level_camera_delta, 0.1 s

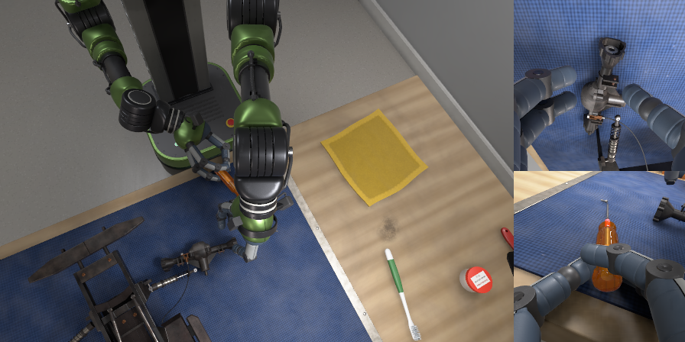R -35 705 276, 66 20 -73, -68 -26 -69, 0, tips 0 -9 143, 12 -5 140, -12 19 148. L -8 642 112, -30 95 -9, 39 4 -92, 37, tips 0 28 146, 12 -27 147, -12 -26 147. Camera 722, 6 93 36, 100 -6 0

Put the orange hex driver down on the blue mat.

R500500500500500500500t500501500i500500500m500496498 L498510498500501500493t500497499i500502500m500502499
